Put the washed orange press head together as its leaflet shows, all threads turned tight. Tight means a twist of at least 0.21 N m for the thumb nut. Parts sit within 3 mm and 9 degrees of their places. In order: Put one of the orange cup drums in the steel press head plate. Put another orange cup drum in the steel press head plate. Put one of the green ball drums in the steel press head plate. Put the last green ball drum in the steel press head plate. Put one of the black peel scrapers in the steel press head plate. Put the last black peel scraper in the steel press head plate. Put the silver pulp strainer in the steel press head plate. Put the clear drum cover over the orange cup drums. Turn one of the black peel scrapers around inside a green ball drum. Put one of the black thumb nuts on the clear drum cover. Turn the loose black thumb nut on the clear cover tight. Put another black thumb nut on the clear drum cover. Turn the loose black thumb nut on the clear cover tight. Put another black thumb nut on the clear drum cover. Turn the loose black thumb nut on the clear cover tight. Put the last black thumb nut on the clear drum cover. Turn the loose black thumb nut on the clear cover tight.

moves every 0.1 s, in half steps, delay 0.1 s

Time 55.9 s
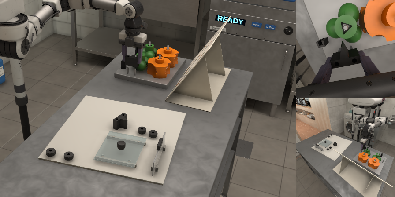C531 R495696655501600499593499462060e415644697

R499512498
R499516498
R500516500
R500518500
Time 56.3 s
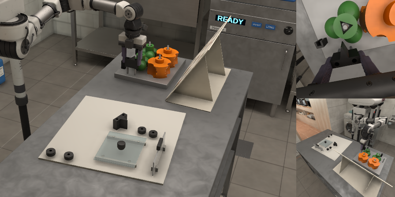C531 R495698654501600499593499462060e415645698

R500522500
R500528500
R500534500
R500528500
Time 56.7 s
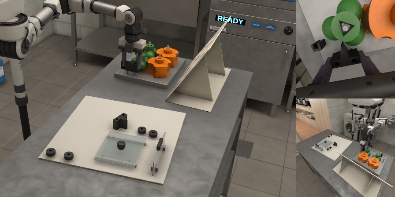C531 R495703654501600499593499462060e415647698

R500520500
R500510500
hold
hold
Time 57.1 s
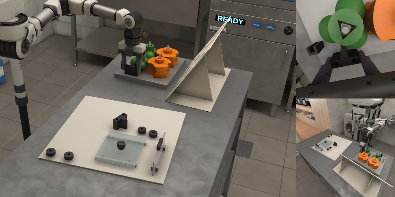C531 R495707654501600499593499462060e415649698

R500500500501500502512
hold
hold
hold
hold
